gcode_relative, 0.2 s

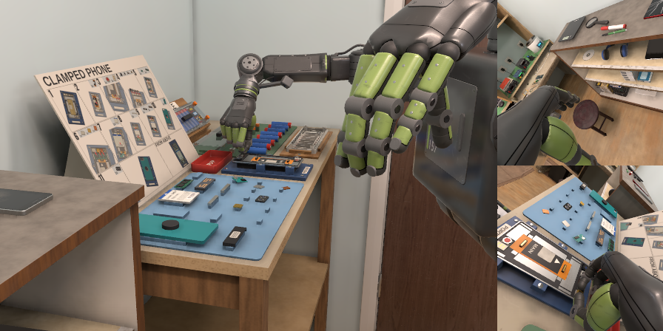R 397 -487 32, -2 1 -100, 34 94 0, 0, tips 18 35 106, 19 55 108, 6 45 64, -10 41 58, -22 41 52. L 296 369 277, 0 1 -100, -83 -55 -1, 96, tips 15 12 123, 21 -106 124, 4 -106 125, -13 -107 122, -28 -104 102. Base. Camera 439 792 388, -4 -96 -29, -100 4 1

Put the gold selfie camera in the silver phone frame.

T1 G91 G1 X-0.1 Y0.2 Z-0.9 A0.0 B0.0 C-0.2 S0.0
